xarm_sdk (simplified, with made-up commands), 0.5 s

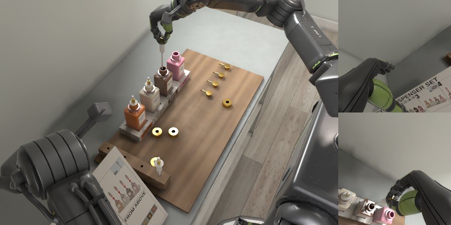R 593 -232 288, 3 -5 -100, 99 -12 4, 2, tips 15 37 125, 24 54 125, 7 56 126, -10 43 56, -22 41 51. L 467 355 411, 0 0 -100, -100 0 0, 96, tips 15 12 123, 21 -106 124, 4 -106 125, -13 -107 122, -28 -104 102. Base. Camera 158 455 920, 32 -54 -78, -86 -51 -1
right.set_servo_cartesian([592.6, -232.2, 288.2, 178.0, 2.4, 83.1])
right.set_gripper_position(22)
right.move_thumb(15.5, 37.4, 124.6)
right.move_index(23.7, 54.1, 125.2)
right.move_middle(6.7, 55.7, 125.7)
right.move_ring(-9.8, 42.8, 55.8)
right.move_little(-22.3, 41.4, 51.3)
left.set_servo_cartesian([466.8, 354.8, 411.3, 179.9, -0.2, -89.9])
left.set_gripper_position(850)
left.move_thumb(15.0, 12.0, 123.1)
left.move_index(21.1, -105.7, 124.2)
left.move_middle(4.0, -106.2, 125.3)
left.move_ring(-12.6, -106.9, 121.5)
left.move_little(-28.2, -104.4, 102.2)
base.move(0.0, 0.0, 0.0)

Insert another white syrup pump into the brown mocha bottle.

right.set_servo_cartesian([592.7, -232.5, 218.1, 178.0, 2.4, 83.1])
right.set_gripper_position(0)
right.move_thumb(14.6, 45.1, 122.3)
right.move_index(23.5, 51.2, 124.5)
right.move_middle(6.2, 49.6, 122.7)
right.move_ring(-10.2, 42.2, 56.3)
right.move_little(-22.0, 41.4, 51.6)
left.set_servo_cartesian([467.0, 354.7, 411.1, 179.9, -0.2, -89.9])
left.move_thumb(15.0, 11.9, 123.1)
base.move(0.0, 0.1, 0.0)
